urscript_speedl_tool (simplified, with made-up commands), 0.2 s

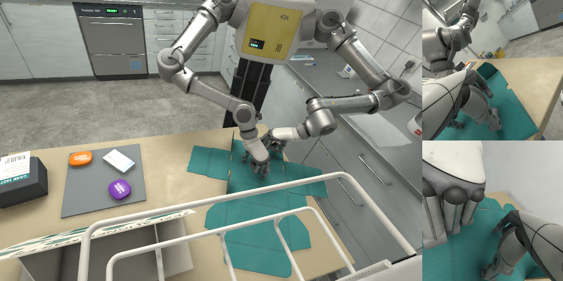R 250 669 511, 0 100 -1, 60 -1 -80, 57, tips 10 0 133, 16 99 135, 7 47 79, -11 43 70. L 322 655 604, -15 99 -5, 98 14 -16, 14, tips 16 -30 122, 17 -73 124, 7 -47 80, -11 -44 71. Base. Camera 686, 9 72 69, 99 -12 0

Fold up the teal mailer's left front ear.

right: speedl(in_tool([0.000, 0.000, 0.000, 0.00, 0.00, 0.00]), a=5)
right: rq_move(121)
right: set_thumb([0.000, 0.000, 0.000])
right: set_index([0.000, 0.000, 0.000])
right: set_middle([0.000, 0.000, 0.000])
right: set_ring([0.000, 0.000, 0.000])
left: speedl(in_tool([-0.001, -0.016, 0.032, 0.00, 0.00, 0.00]), a=5)
left: rq_move(214)
left: set_thumb([0.002, 0.012, -0.001])
left: set_index([0.000, 0.000, 0.000])
left: set_middle([0.000, 0.000, 0.000])
left: set_ring([0.000, 0.000, 0.000])
set_base([0.000, 0.000, 0.00])
